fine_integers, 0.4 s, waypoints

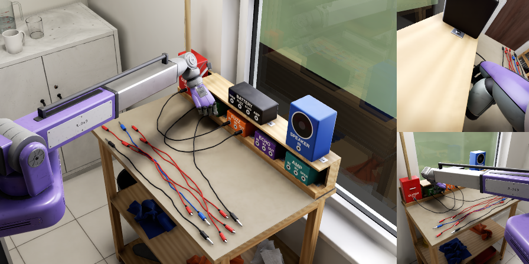R 739 388 887, 19 12 -98, 21 -98 -8, 0, tips 18 37 104, 19 59 106, 7 32 70, -8 29 64, -17 31 56. Base. Camera 227 -1182 2053, 22 76 -61, 96 -28 0
73906,38766,88699,-30117,-3049,-3040,0,1809,3710,10390,1876,5870,10587,736,3211,6973,-807,2874,6378,-1718,3097,5618,0,0,0

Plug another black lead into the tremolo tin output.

74414,38820,88467,-30130,-2956,-3035,29,2244,6078,8313,2459,3454,8558,735,3212,6988,-773,2899,6211,-1615,3102,5625,16,1,-1
